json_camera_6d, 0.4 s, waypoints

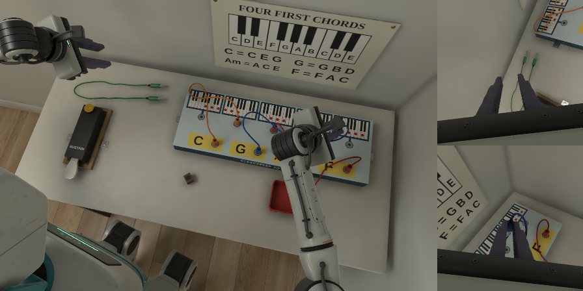R 308 -45 882, 63 -17 76, 31 95 -5, 13. L -304 -232 872, 27 -13 95, 36 93 3, 36. Base. Camera 994, -3 -33 -94
{"right": {"position": [0.308, -0.045, 0.882], "rotation": [0.711, -0.264, -0.652, 0.310, 0.950, -0.046], "gripper": 0.013}, "left": {"position": [-0.304, -0.232, 0.872], "rotation": [0.894, -0.334, -0.298, 0.359, 0.933, 0.031], "gripper": 0.036}, "base": [0.000, 0.000, 0.000]}

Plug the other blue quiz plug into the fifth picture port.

{"right": {"position": [0.374, -0.025, 0.926], "rotation": [0.503, -0.438, -0.745, 0.305, 0.897, -0.321], "gripper": 0.000}, "left": {"position": [-0.304, -0.232, 0.872], "rotation": [0.894, -0.334, -0.298, 0.359, 0.933, 0.031], "gripper": 0.036}, "base": [-0.001, 0.000, 0.000]}
